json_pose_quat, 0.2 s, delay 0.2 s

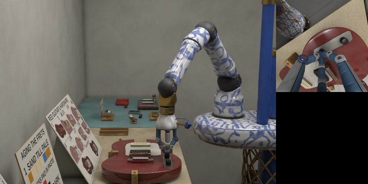R 382 374 87, 0 0 -100, 87 49 1, 0, tips 0 -8 147, 7 3 147, -6 3 146. Base. Camera 483 1850 600, 1 -98 -19, -100 -1 -1
{"arm": {"position": [0.382, 0.374, 0.087], "rotation": [0.000, 0.504, 0.864, 0.003], "gripper": 0.000, "thumb": [0.000, -0.008, 0.147], "index": [0.007, 0.003, 0.147], "middle": [-0.006, 0.003, 0.146]}, "base": [0.000, 0.000, 0.000]}

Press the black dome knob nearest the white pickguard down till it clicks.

{"arm": {"position": [0.381, 0.374, 0.069], "rotation": [-0.002, 0.504, 0.864, -0.002], "gripper": 0.050, "thumb": [0.000, 0.025, 0.121], "index": [-0.031, -0.018, 0.108], "middle": [0.033, -0.019, 0.106]}, "base": [0.000, 0.000, 0.001]}
